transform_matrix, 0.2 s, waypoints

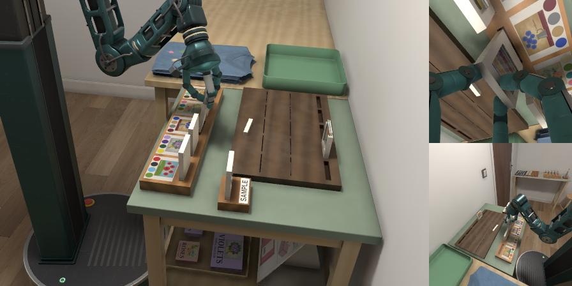R 389 -138 126, 14 5 -99, -33 94 0, 28, tips 0 -30 152, 6 4 147, -26 15 153. Base. Camera 376 -1119 649, 4 83 -56, 100 -2 3
matrix: -0.934 -0.329 0.137 0.389 -0.325 0.944 0.053 -0.138 -0.147 0.005 -0.989 0.126; gripper: 0.028; thumb: 0.000 -0.030 0.152; index: 0.006 0.004 0.147; middle: -0.026 0.015 0.153
base: 0.000 0.000 0.000

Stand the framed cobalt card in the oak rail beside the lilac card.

matrix: -0.935 -0.329 0.131 0.388 -0.324 0.944 0.059 -0.137 -0.144 0.013 -0.990 0.121; gripper: 0.013; thumb: 0.000 -0.023 0.150; index: -0.012 -0.007 0.132; middle: -0.017 0.010 0.151
